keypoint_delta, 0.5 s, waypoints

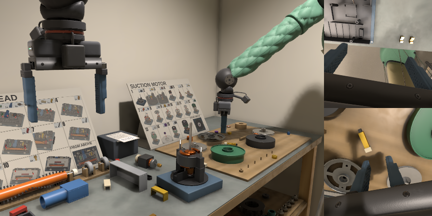R 260 300 1131, 0 100 -1, -26 -1 -97, 30. L -165 98 488, 0 100 0, 79 0 62, 110. Base. Camera 1204, 0 18 98, 100 -1 0

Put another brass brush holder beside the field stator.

R508514519494499503507500500 L501500500500500500500499500
